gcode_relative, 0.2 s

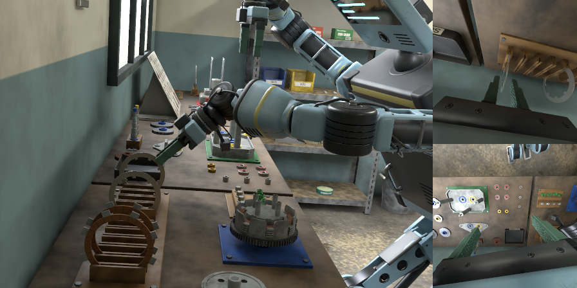R 458 -295 362, 0 0 -100, 0 100 0, 110. L 731 -79 108, 69 -15 -71, 23 97 1, 24. Base. Camera 946 1064 434, -28 -93 -24, -96 27 8

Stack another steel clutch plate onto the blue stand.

T2 G91 G1 X2.7 Y-1.0 Z-2.1
